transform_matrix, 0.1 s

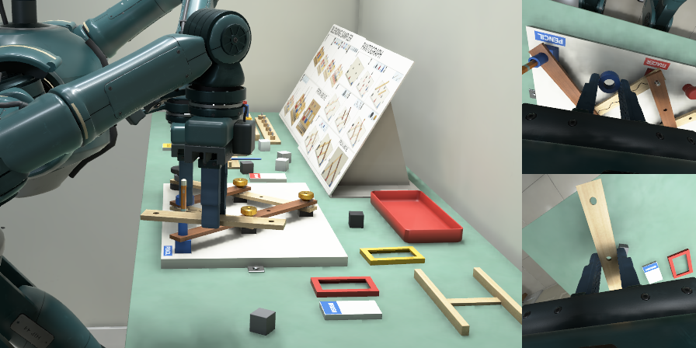R 307 -411 139, -1 -1 -100, 25 97 -1, 24. L 279 -47 62, 0 0 -100, 0 100 0, 29. Base. Camera 260 -1401 442, 10 96 -25, 100 -10 2
right matrix: -0.967 0.254 -0.008 0.307 0.254 0.967 -0.008 -0.411 0.005 -0.010 -1.000 0.139; gripper: 0.024
left matrix: -1.000 -0.002 -0.003 0.279 -0.002 1.000 0.000 -0.047 0.003 0.000 -1.000 0.062; gripper: 0.029
base: 0.000 0.000 0.000

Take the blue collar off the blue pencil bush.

right gripper: 0.019
left matrix: -1.000 -0.001 0.000 0.279 -0.001 1.000 -0.004 -0.047 0.000 -0.004 -1.000 0.028; gripper: 0.024
